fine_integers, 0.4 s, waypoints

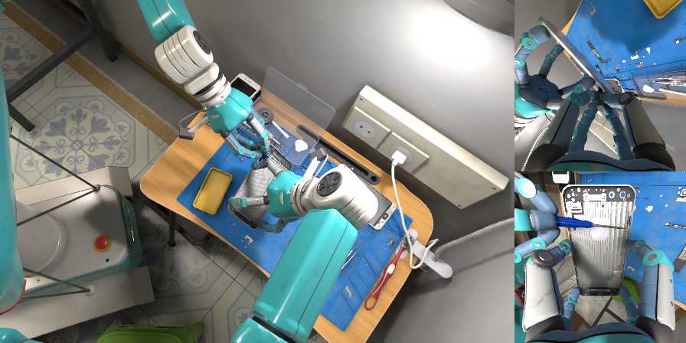R 571 -143 129, -39 41 -82, -13 -91 -39, 96, tips 0 -55 124, 53 0 124, 0 54 123, -56 0 124. L 592 -64 161, 43 -59 -68, -52 46 -72, 4, tips 0 8 122, 8 0 123, 0 -9 123, -10 0 123. Base. Camera 474 -329 785, 15 33 -93, 95 -30 5
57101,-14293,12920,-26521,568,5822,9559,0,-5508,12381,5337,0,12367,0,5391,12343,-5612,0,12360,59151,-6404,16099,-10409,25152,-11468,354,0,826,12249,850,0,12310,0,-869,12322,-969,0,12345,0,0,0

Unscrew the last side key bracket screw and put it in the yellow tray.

57083,-14246,12988,-26503,509,5802,8061,0,-3928,12364,2636,0,12064,0,2493,12041,-2719,0,12156,59051,-6197,16316,-10413,25149,-11461,0,50,19,11819,-463,200,11601,200,457,11606,445,200,11639,1,-1,4
